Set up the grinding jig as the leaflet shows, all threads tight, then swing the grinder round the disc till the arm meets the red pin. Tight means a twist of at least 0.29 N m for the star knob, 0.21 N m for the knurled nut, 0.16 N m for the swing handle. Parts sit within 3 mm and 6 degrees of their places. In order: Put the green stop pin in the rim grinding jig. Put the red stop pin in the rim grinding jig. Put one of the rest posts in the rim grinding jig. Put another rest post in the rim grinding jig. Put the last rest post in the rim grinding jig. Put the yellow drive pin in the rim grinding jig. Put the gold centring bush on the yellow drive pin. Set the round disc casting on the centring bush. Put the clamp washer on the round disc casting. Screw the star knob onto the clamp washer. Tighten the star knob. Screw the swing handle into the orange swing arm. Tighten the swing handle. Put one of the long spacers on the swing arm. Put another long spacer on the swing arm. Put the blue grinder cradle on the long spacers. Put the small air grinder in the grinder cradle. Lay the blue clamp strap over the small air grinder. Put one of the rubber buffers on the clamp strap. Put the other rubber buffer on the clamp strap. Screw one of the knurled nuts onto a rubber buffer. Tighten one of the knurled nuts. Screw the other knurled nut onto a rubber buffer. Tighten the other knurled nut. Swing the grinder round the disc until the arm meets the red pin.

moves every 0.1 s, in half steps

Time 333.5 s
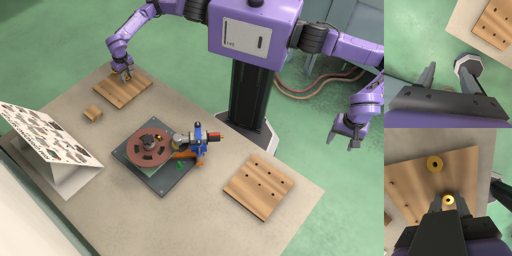C555 R410780519500600500567500574027e449728593 L618738395500600500409500543059e671702456

hold
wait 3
R500498500500498500500
R504486496500496500500
R511472487500492500500
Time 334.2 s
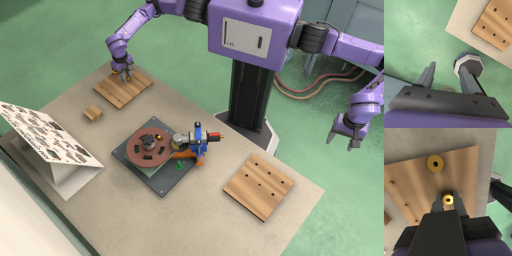C555 R410779519500600500566500575027e449728593 L618738395500600500409500543059e671702456

R529456467500480500500e481488486
R549446445500466500500
R571438423500452500500
R585434405500442500500
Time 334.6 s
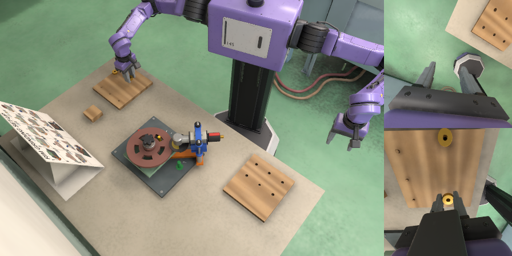C555 R418770510500600500550500587027e445724590 L618738395500600500409500543059e671702456

R594434396500436498500
R596434392500432498500
R598436392500432498500
R598436390498432498500
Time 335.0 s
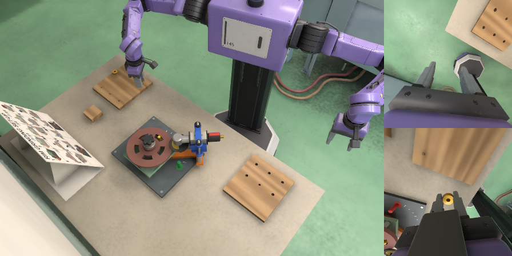C555 R434759491499600501513499599027e432712577 L618738395500600500409500543059e671702456

R600438390498432498500
R600438390498432498500
R600440390498430498500
R602440388498430496500
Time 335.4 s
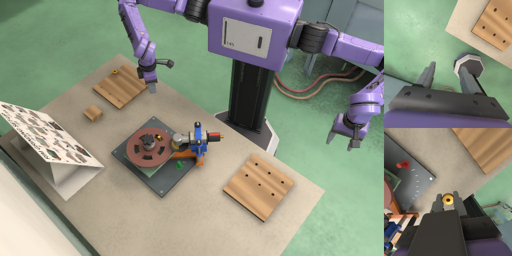C555 R449750475499600501478499598027e426687555 L618738395500600500410500543059e671702456

R603442385498430496500
R603444385498430496500
R603444385498430498500
R603446385498430498500
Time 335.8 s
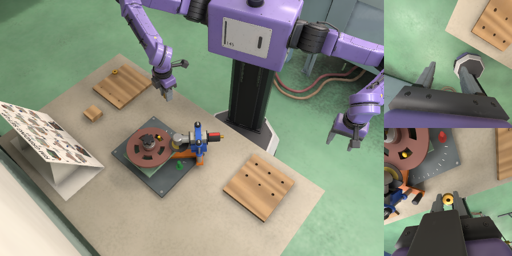C555 R468740454499600501437499578027e432672531 L618738395500600500409500543059e671702456

R603446383498430498500
R603448383498430498500
R601452386498430498500
R598458392498432498500
